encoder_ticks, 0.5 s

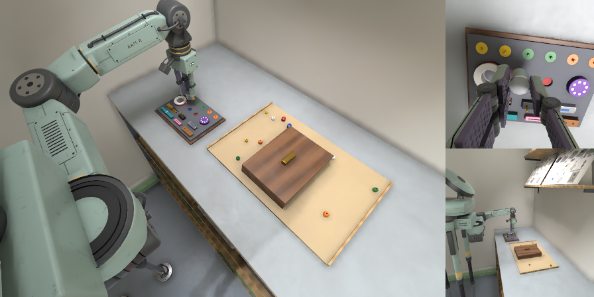R joints -96 99 81 94 -100 -99 -13, 580 393 86, 0 -1 -100, 24 -97 1, 23. Torso joints 593. Base. Camera 330 -181 587, 32 48 -81, 81 -59 -3
959,3173,2966,3113,910,927,1899,23,593,0,0,2048

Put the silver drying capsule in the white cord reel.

925,3156,2981,3083,936,933,1969,0,593,0,0,2048
